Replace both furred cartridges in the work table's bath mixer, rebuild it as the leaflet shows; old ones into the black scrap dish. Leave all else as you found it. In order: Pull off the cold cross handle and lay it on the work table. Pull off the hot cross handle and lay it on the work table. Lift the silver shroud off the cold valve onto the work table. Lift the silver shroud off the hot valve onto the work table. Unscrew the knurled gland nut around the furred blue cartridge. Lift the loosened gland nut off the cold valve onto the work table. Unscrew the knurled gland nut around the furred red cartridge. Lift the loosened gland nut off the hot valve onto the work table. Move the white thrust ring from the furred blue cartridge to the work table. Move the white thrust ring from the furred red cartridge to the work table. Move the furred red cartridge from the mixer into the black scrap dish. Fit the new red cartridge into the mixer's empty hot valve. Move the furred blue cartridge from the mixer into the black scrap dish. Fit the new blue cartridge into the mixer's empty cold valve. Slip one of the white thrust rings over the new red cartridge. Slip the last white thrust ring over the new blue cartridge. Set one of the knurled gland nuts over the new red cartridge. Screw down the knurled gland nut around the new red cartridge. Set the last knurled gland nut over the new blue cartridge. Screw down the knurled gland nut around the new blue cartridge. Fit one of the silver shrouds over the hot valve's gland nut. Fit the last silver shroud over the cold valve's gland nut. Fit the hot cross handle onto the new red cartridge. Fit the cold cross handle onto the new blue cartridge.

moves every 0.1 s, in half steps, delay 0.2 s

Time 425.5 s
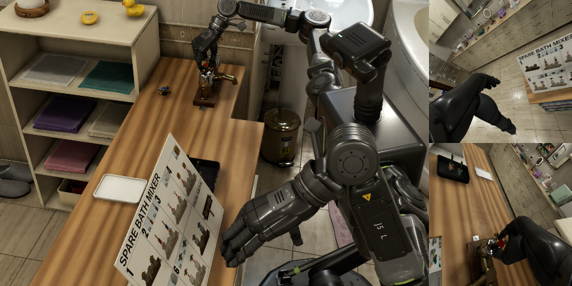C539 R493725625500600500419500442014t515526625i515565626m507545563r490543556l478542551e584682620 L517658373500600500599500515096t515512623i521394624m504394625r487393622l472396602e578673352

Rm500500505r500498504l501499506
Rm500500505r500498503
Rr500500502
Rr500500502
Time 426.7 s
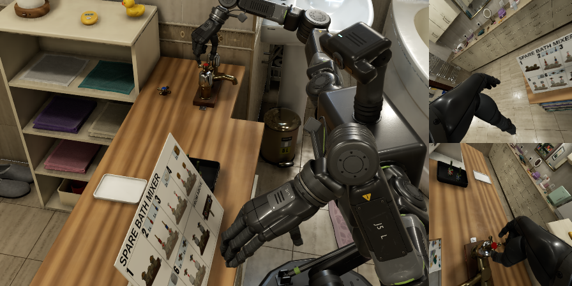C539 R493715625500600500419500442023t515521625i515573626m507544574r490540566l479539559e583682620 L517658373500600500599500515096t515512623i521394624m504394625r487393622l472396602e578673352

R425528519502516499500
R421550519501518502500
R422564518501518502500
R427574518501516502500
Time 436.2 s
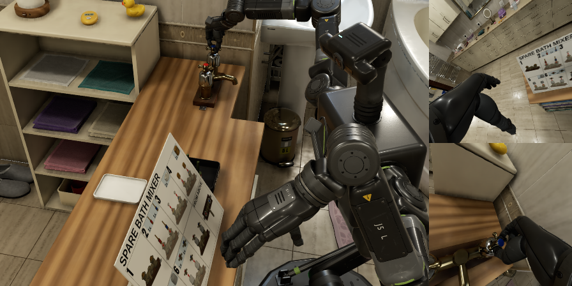C539 R501725660500600501442500581007t515531624i516561625m507545563r490543556l478542551e590666616 L517658373500600500599500515096t515512623i521394624m504394625r487393622l472396602e578673352

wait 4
Rt501506499i501494499
Rt500501500i500499500
Rt500499500i500501500
Rt500499500i500501500
Rt500498500i500502500
Rt500497500i500503500
Rt500491500i499509500m500498503r500498503l501498502
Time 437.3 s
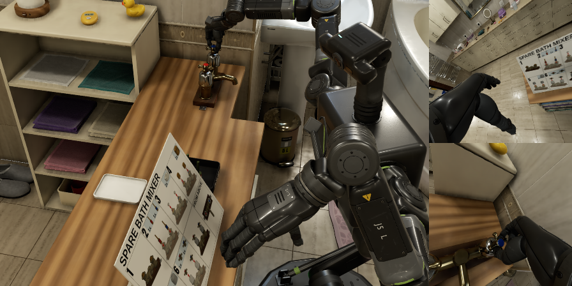C539 R501725660500600500442500581010t515529624i516563626m507545563r490543556l478542551e590666616 L517658373500600500599500515096t515512623i521394624m504394625r487393622l472396602e578673352

Rt500486500i499514500m500499503r500497504l500499503
Rt500483500i500517500m500498507r500498506l501498506
Rt500482500i500518500m500499507l500499504
Rt500485500i500515500m500500506
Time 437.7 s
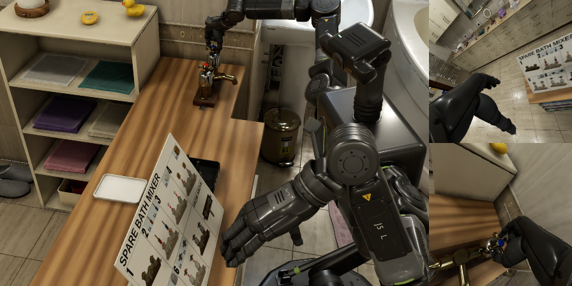C539 R501725660500600500442500581027t515518624i515575626m507544566r490541559l478541553e590666616 L517658373500600500599500515096t515512623i521394624m504394625r487393622l472396602e578673352

Rt500491500m500501504r500500502l500500502
Rr500500502
Rr500500502
Rr500500502l501500501
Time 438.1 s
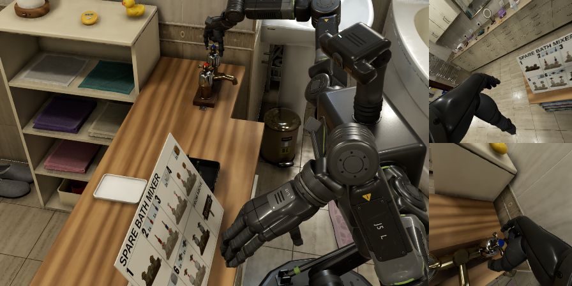C539 R501725660500600500442500581053t515501624i515593626m507543574r490540564l478540558e590666616 L517658373500600500599500515096t515512623i521394624m504394625r487393622l472396602e578673352

hold
R500492500
R500480500l500499501
R499460498
R501436497
R509416499
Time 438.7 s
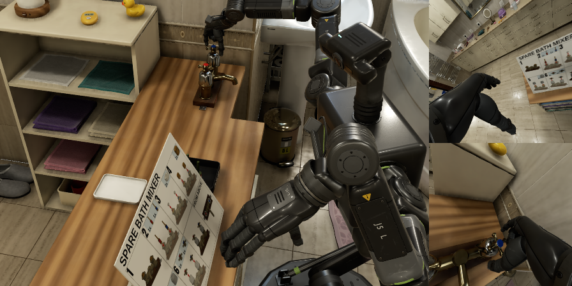C539 R501723660500600500442500581053t515500624i515593626m507544574r490540566l479539559e590666615 L517658373500600500599500515096t515512623i521394624m504394625r487393622l472396602e578673352

R522404501
R537408504
R550424505
R550446505
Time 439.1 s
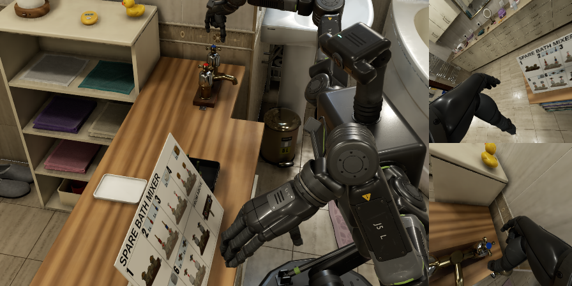C539 R503707660500600501442500581053t515500624i515593626m507544574r490540566l479539560e592663614 L517658373500600500599500515096t515512623i521394624m504394625r487393622l472396602e578673352

R538466505
R520484502
hold
hold
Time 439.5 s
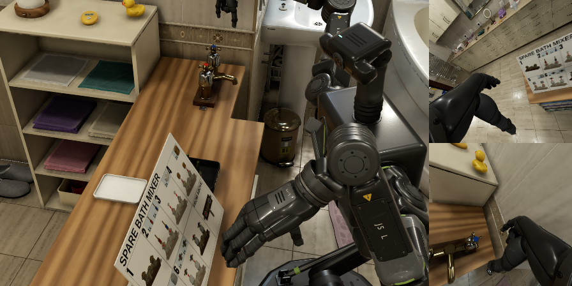C539 R512695661500600501442499581053t515500624i515593626m507544574r490540566l479539560e598660611 L517658373500600500599500515096t515512623i521394624m504394625r487393622l472396602e578673352

R497498499
hold
hold
hold
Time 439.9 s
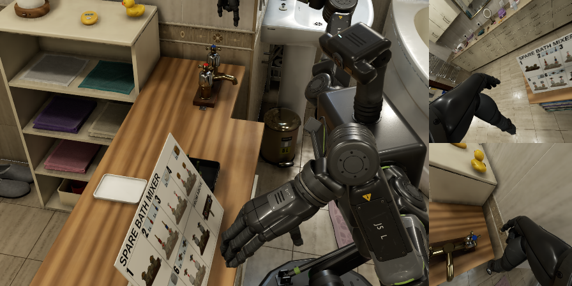C539 R513695662500600500442500581053t515500624i515593626m507544574r490540566l479539560e599660611 L517658373500600500599500515096t515512623i521394624m504394625r487393622l472396602e578673352

hold
hold
hold
hold
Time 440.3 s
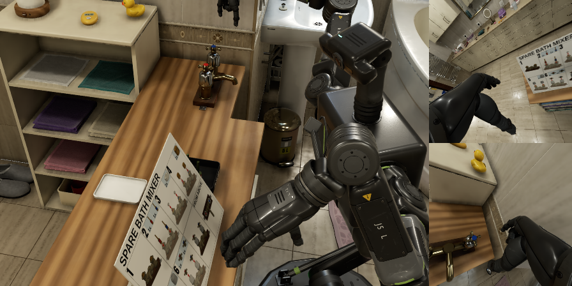C539 R513694662500600500442500581053t515500624i515593626m507544574r490540566l479539560e599660611 L517658373500600500599500515096t515512623i521394624m504394625r487393622l472396602e578673352

hold
hold
hold
hold
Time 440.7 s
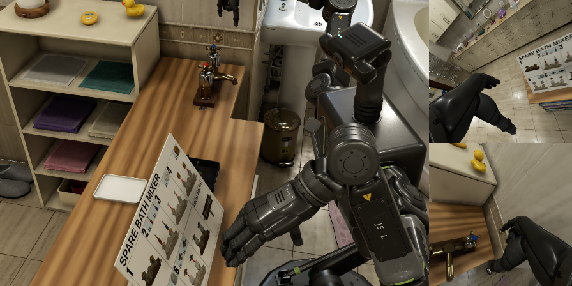C539 R513694662500600500442500581053t515500624i515593626m507544574r490540566l479539560e599660611 L517658373500600500599500515096t515512623i521394624m504394625r487393622l472396602e578673352

done
